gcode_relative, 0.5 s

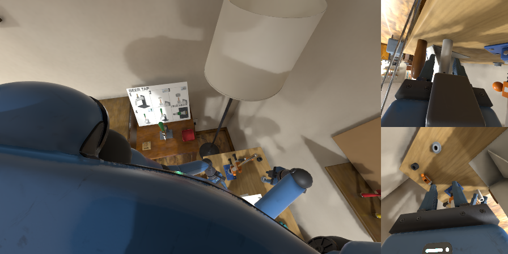R 365 -337 224, 13 6 -99, -99 1 -13, 38. L 217 -147 55, -35 -71 -61, 90 -44 0, 46. Base. Camera 90 27 996, 44 20 -87, 41 -91 0

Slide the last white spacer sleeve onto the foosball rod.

T2 G91 G1 X-2.4 Y-4.0 Z-13.8 A0.0 B-0.3 C0.1 S0.0
